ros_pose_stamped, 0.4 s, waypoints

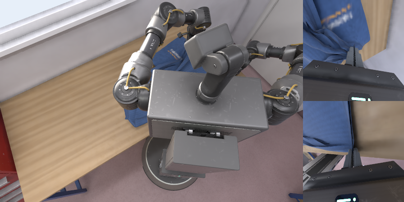R 398 -236 22, -32 31 -90, 52 -73 -43, 4. L 653 5 135, 38 12 -92, 91 10 39, 3. Base. Camera -203 135 1021, 40 6 -91, 11 -99 -2
right_pose: {position: {x: 0.3980, y: -0.2365, z: 0.0224}, orientation: {x: -0.925, y: -0.305, z: 0.104, w: 0.200}}
right_gripper: {position: 0.0039}
left_pose: {position: {x: 0.6531, y: 0.0053, z: 0.1353}, orientation: {x: 0.646, y: 0.735, z: 0.173, w: 0.106}}
left_gripper: {position: 0.0027}
base: {forward: 0.0000, left: 0.0000, turn_left: 0.000}

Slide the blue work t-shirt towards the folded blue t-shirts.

right_pose: {position: {x: 0.3980, y: -0.2366, z: 0.0218}, orientation: {x: -0.925, y: -0.305, z: 0.105, w: 0.200}}
right_gripper: {position: 0.0000}
left_pose: {position: {x: 0.6837, y: 0.0260, z: 0.1266}, orientation: {x: 0.803, y: 0.553, z: 0.209, w: 0.071}}
left_gripper: {position: 0.0000}
